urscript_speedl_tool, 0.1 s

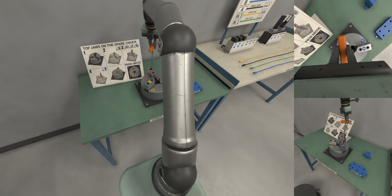R 37 368 723, 9 97 22, 94 0 -35, 19. Camera 1486, 0 77 64, 100 0 0

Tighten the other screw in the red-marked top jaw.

speedl(in_tool([0.008, -0.011, 0.036, 0.05, -0.01, -0.26]), a=5)
rq_move(254)
